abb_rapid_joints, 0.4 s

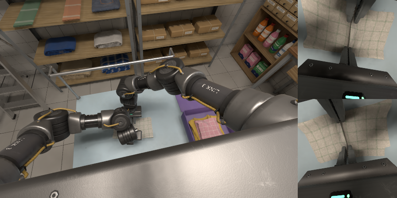R joints 64 -11 -120 52 -59 7 -12, 420 19 16, -24 4 -97, 16 99 0, 7. L joints 46 8 -101 94 -69 -56 157, 333 34 15, 21 -5 -98, -22 -97 0, 2. Torso joints 936. Base. Head -12 60. Camera 114 -13 795, 49 -10 -87, -21 -98 0
T_ROB_R: MoveAbsJ [64.1,-11.2,-119.9,52.2,-58.7,7.4,-12.3], vmax, fine, tool0;
T_ROB_R: g_MoveTo 7.2;
T_ROB_L: MoveAbsJ [46.4,8.0,-100.7,94.4,-69.3,-55.8,157.0], vmax, fine, tool0;
T_ROB_L: g_MoveTo 1.8;
Set_torso [936.3];
Set_base [0.0,0.0,0.0];
Set_head [-12.0,60.0];

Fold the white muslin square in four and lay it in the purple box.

T_ROB_R: MoveAbsJ [64.2,-10.9,-119.8,52.6,-58.7,7.1,-12.2], vmax, fine, tool0;
T_ROB_R: g_MoveTo 7.8;
T_ROB_L: MoveAbsJ [46.5,7.9,-100.4,94.6,-70.2,-55.7,157.7], vmax, fine, tool0;
T_ROB_L: g_MoveTo 0.9;
Set_head [-12.1,59.9];
